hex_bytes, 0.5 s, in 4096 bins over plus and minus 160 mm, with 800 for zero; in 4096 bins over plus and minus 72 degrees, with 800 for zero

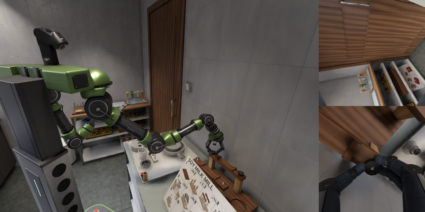R 350 634 806, -1 100 1, -94 -1 34, 18, tips 0 -19 143, 12 14 145, -12 18 145. L -303 554 1257, 66 33 67, -26 94 -20, 126, tips 0 103 127, 12 -102 129, -12 -102 129. Base. Camera 805, 0 36 93, 100 1 0

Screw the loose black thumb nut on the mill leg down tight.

8098048097F57FEDCAF9F8007C382580082C81E800820814800800800800800800000800800800800800800800800800800800800
